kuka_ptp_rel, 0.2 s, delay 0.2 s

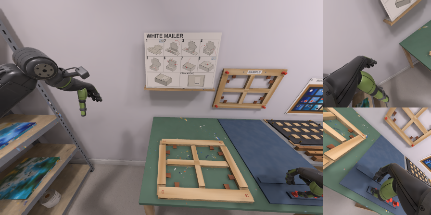R joints 89 111 -106 108 88 -37 -5, 329 -540 72, -1 0 -100, 100 1 -1, 24, tips 15 28 124, 24 66 125, 6 67 125, -10 41 66, -21 39 59. L joints 94 64 -61 102 76 -91 34, 502 329 337, 1 0 -100, -100 0 -1, 96, tips 15 12 123, 21 -106 124, 4 -106 125, -13 -107 122, -28 -104 102. Torso joints 399. Base. Camera 110 3 588, 84 4 -54, 5 -100 0

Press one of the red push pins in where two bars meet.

R: PTP_REL {A1 -0.04, A2 -0.16, A3 -0.98, A4 -1.02, A5 1.14, A6 0.95, A7 -1.61}
R: GRIP(15.5)
R: SET_thumb({thumb_x -1.7, thumb_y -12.8, thumb_z 3.3})
R: SET_index({index_x 1.3, index_y 6.0, index_z 1.1})
R: SET_middle({middle_x 0.0, middle_y 6.0, middle_z 2.0})
R: SET_ring({ring_x 0.0, ring_y -0.1, ring_z 2.9})
R: SET_little({little_x -0.3, little_y 0.1, little_z 3.3})
